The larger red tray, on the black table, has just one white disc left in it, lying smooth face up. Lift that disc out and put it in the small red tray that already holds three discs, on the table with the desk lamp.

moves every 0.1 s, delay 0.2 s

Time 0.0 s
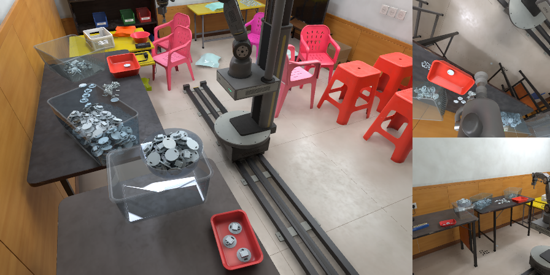C540 R436629663499600503594502467040e523587653

hold
B500496500
B500484500
B500469499
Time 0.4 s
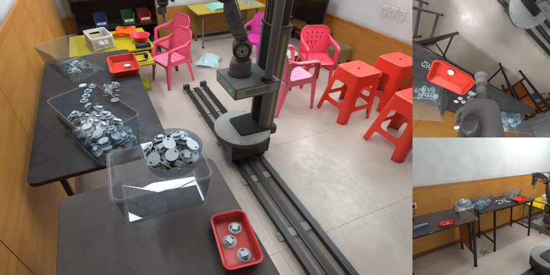C540 R436629663499600503594502467040e523587653

B500455499
B500447499
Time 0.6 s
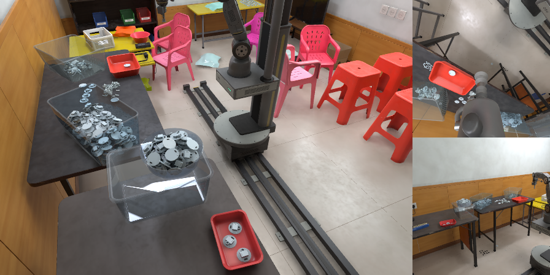C540 R434629669499600503594502467040e521587659

B500443499
B500444499
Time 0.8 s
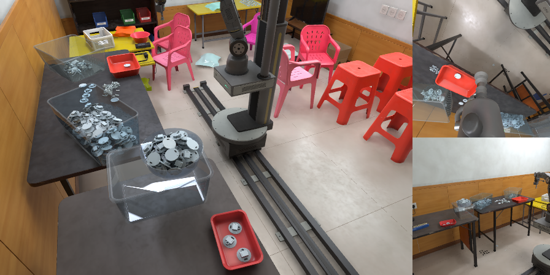C540 R429629680499600503594502467040e517587670

B501450500
B501460500
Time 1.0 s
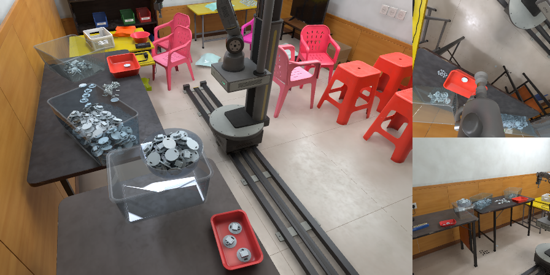C540 R425629693499600503594502467040e512587682

B500474499
B500489499
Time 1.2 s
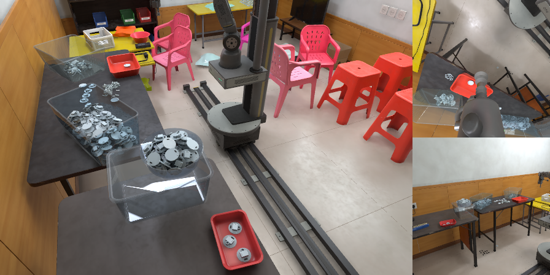C540 R421629701499600503594502467040e508587690

hold
hold
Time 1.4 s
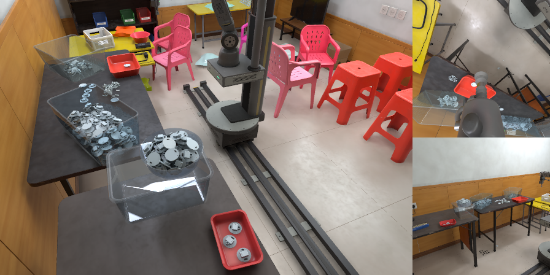C540 R420629705499600503594502467040e507587694

hold
hold
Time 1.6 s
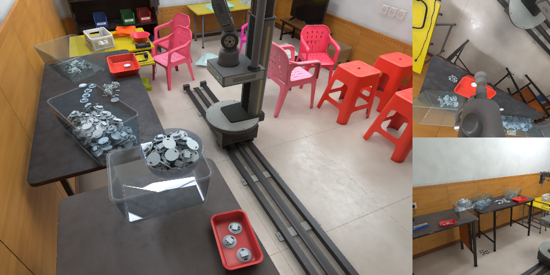C540 R420629704499600503594502467040e507587693

hold
R498501497500498502500
R495503493500496505500
